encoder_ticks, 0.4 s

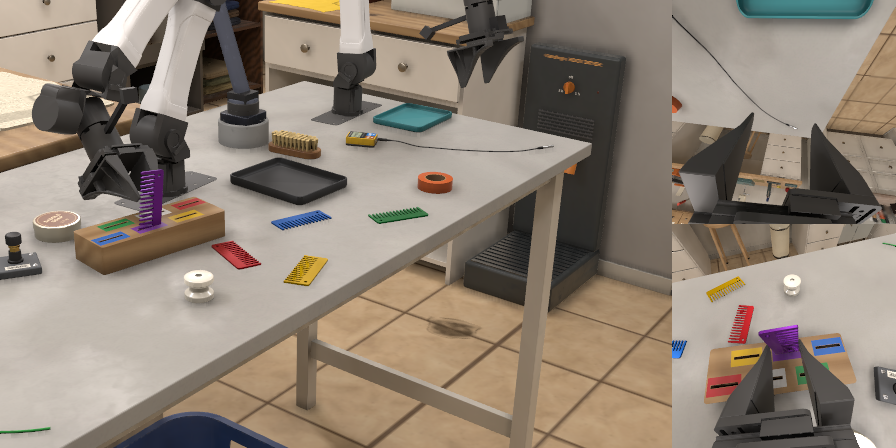R joints -93 -25 155 30 41 106, 204 -508 93, 74 -27 -62, -24 -96 14, 37. L joints -6 -5 110 56 81 -18, 348 318 115, 33 -12 -94, 23 97 -4, 75. Camera 1164 -1549 626, -48 79 -38, 85 53 3
985,1759,3811,2392,2519,3257,37,1976,1993,3304,2682,2969,1845,75

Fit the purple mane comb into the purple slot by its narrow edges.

978,1836,3802,2381,2505,3246,33,1976,1993,3304,2682,2969,1845,75
